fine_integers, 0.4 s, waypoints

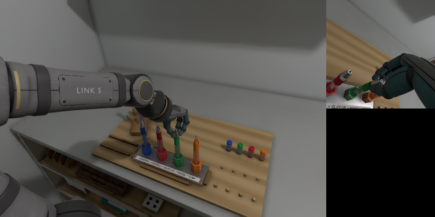R 399 -22 959, 0 0 -100, 90 -44 0, 6, tips 13 29 104, 20 47 105, 6 48 105. Base. Camera 23 -215 1354, 69 42 -59, 46 -89 -9
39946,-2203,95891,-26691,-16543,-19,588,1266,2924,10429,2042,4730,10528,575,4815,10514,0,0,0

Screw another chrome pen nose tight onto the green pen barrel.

40018,-2097,95829,-31268,-3443,19,0,1363,3906,10156,1903,4184,10337,525,4388,10345,-4,-3,-1
